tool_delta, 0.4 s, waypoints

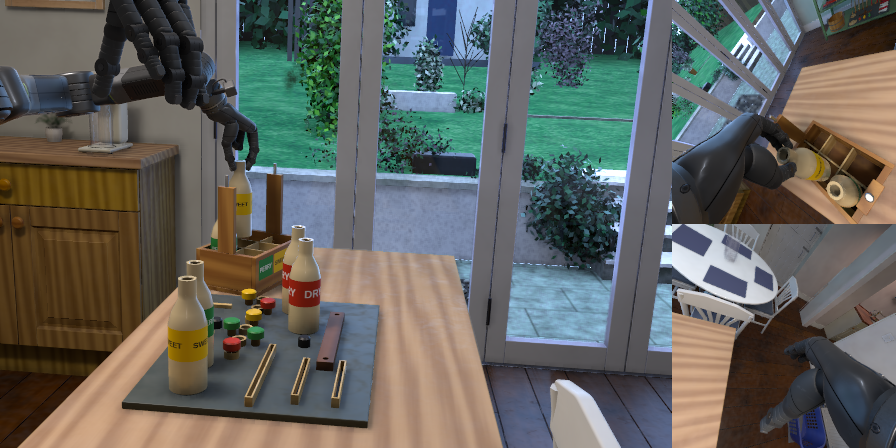R -170 34 662, 0 100 0, 85 0 -53, 96, tips 15 -12 123, 21 106 124, 4 106 125, -13 107 122, -28 104 102. L -202 236 1567, 0 100 0, -73 0 -68, 18, tips 16 -29 124, 24 -62 125, 7 -62 125, -10 -43 56, -22 -42 51. Base. Camera 494, 1 23 97, 100 -4 0

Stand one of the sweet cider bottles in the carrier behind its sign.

R500500500500500500500t500500500 L499500526500500500485t502477492i498509496m499513494r500500500l501501500 B500500500
